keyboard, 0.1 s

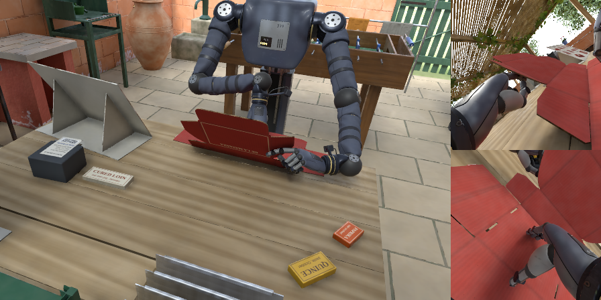R 162 620 1105, 1 100 8, -13 8 -99, 96, tips 15 -12 123, 21 106 124, 4 107 125, -13 107 122, -28 104 102. L 200 587 853, -81 59 -6, 59 81 5, 0, tips 33 -78 94, 29 -110 121, 6 -41 64, -9 -37 59, -22 -38 55. Base. Camera 1422, 3 52 85, 100 -5 0

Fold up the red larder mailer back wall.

R> middle 1 0 1 L> d2 r4 w6 e2
